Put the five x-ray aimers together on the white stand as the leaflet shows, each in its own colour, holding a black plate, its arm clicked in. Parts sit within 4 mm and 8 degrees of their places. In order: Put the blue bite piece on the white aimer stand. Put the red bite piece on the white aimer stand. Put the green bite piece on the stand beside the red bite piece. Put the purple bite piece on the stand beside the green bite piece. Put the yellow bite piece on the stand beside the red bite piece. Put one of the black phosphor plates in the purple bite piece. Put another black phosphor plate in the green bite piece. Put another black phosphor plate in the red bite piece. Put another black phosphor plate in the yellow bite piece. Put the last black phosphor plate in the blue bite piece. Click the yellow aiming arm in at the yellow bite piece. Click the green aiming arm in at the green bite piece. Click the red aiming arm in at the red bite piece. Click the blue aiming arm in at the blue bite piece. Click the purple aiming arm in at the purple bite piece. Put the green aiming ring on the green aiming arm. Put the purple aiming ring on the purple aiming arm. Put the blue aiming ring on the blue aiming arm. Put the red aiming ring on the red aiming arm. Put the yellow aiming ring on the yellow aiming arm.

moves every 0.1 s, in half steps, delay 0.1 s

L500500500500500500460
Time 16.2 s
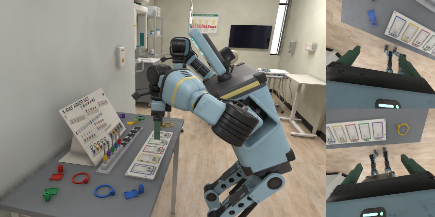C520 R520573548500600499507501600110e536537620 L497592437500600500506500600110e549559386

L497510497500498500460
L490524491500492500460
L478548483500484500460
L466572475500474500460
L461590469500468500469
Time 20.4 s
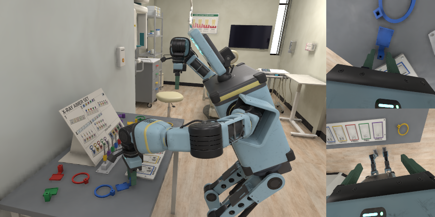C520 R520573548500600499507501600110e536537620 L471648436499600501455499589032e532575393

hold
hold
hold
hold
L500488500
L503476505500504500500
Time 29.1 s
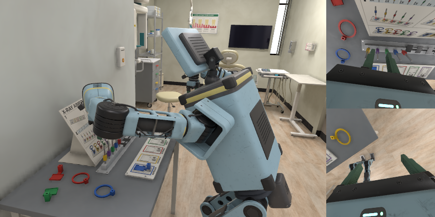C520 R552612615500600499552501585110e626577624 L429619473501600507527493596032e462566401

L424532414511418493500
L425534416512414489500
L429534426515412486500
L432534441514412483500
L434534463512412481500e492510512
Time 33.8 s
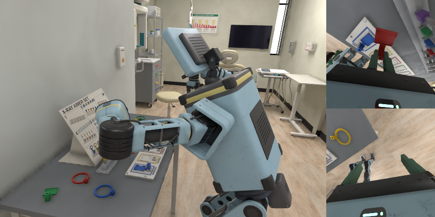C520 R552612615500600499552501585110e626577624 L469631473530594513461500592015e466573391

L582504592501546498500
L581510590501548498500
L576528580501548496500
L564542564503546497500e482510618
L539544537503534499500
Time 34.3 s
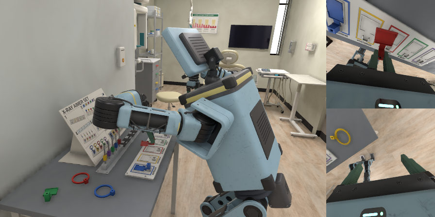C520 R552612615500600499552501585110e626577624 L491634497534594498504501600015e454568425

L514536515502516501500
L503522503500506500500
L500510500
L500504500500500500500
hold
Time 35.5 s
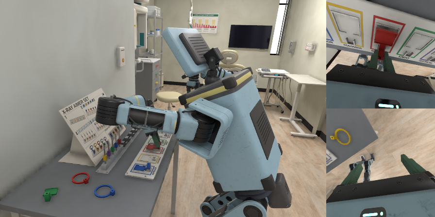C520 R552612615500600499552501585110e626577624 L496643502533594493521500598015e452571437

L500510500
L500512500
L500510500
L500506500
L500504500
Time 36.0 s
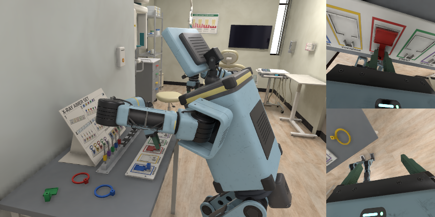C520 R552612615500600499552501585110e626577624 L496646502533594493521500598015e452573438

hold
hold
L500500500500500500517
hold
hold
hold
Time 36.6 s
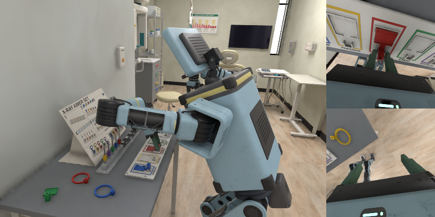C520 R552612615500600499552501585110e626577624 L496646502533594493521500598031e452573438

hold
hold
L500482500
L497460497500498500500
L481438481499496502500e508462467
L463428463498492506500
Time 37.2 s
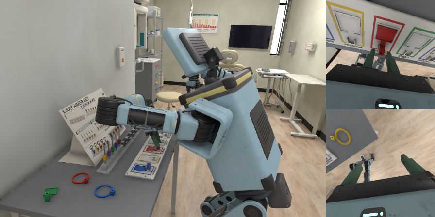C520 R552612615500600499552501585110e626577624 L494638501532594493520501598032e453568434

L442438444498490508500
L426454429498490508500
L418468420498490508500e524496401
L415478417497490510500e528504402
L413484416499490510500e532512409
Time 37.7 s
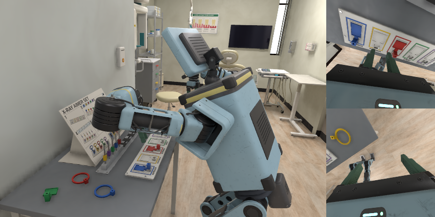C520 R552612615500600499552501585110e626577624 L477626484527596495511502599032e457565413

L411488416500490508500
L409494415498490508500
L410496418497490510500
L410498418497490510500
L409500415499490510500e528516458
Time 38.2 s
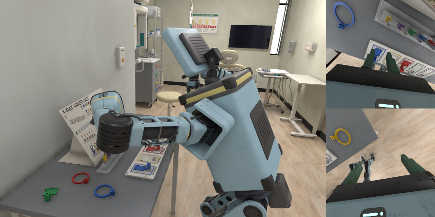C520 R552612615500600499552501585110e626577624 L453623460520598497501503600032e466571392

L408502417499492510500e526510464
L408504417499492510500
L408508419499490510500
L407510421499490510500
L407514421499490510500
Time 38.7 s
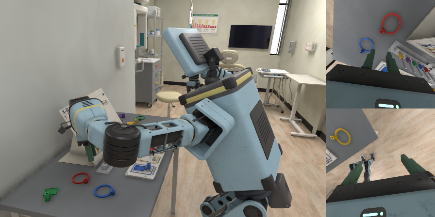C520 R552612615500600499552501585110e626577624 L429624438512599499491503600032e473575382

L407518421499490510500
L405524422499490510500e493498510
L407532427499490510500e486496517
L415546436501490511500e483502520
L429558447501492511500
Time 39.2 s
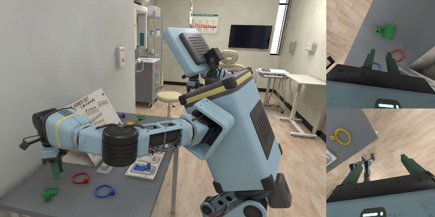C520 R552612615500600499552501585110e626577624 L404631416504600500481501598032e471576383

L456552467500494508500
L481540488498496506500
L494522498
L498508499
L500504500
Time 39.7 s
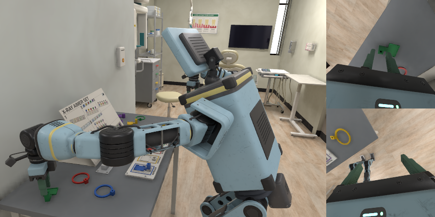C520 R552612615500600499552501585110e626577624 L396641410499600500477500597032e469578386

L500502500
hold
hold
L499512502
L499526502
L500530500
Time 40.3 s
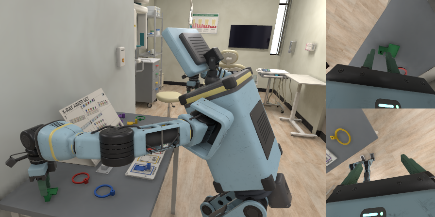C520 R552612615500600499552501585110e626577624 L396642411499600500477500597032e469579386

L500526500
L500520500
L499512502
hold
hold
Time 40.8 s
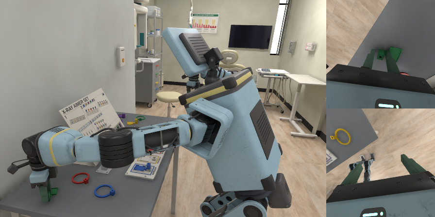C520 R552612615500600499552501585110e626577624 L396648411499600500477500597032e468580387

L501500498500502500468
hold
L500500500
hold
hold
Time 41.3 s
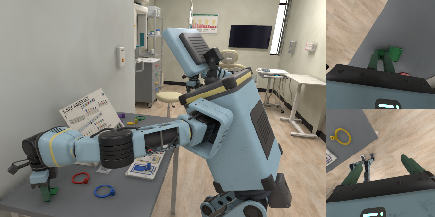C520 R552612615500600499552501585110e626577624 L396649411499600500478500598015e468580387

hold
L502482501500498500500
L508464502500494500500
L534454513500488500500
L563454528500482500500
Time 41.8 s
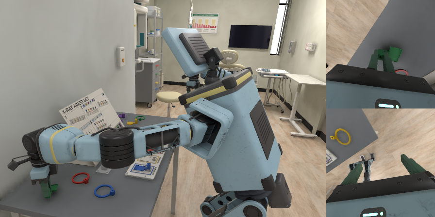C520 R552612615500600499552501585110e626577624 L398644411499600500475500597015e469580386

L584462539500478500500
L598474547500478500500
L602484555501478498500
L601490559501480498500
L598492562501480498500
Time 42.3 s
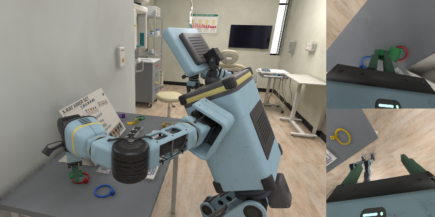C520 R552612615500600499552501585110e626577624 L422636424498600499456500590015e480582374

L599494566501480498500
L596496569501480498500
L595498573501480498500
L591496576503480499500e477482520
Re503494497 L590496580503480499500e467472532
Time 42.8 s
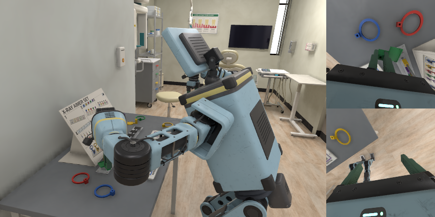C520 R552612615500600499552501585110e626577624 L448634443498600499440500580015e481582373

L588498582501480498500e456470547
L583498584501480498500e448464561
L580494587501478498500
L579494591501478498500
L575496595503480499500
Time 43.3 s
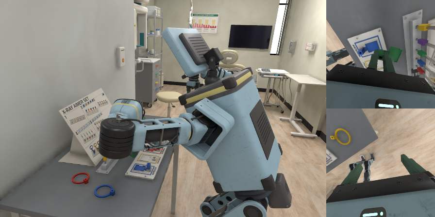C520 R552612615500600499552501585110e626577624 L471633466498600499425500566015e468573388

L570494597503478499500e451456625
L567494600501478498500e460452636
L564494604503478499500e473460640
L560498604503476499500e486470640
L555500607501476498500e497480639
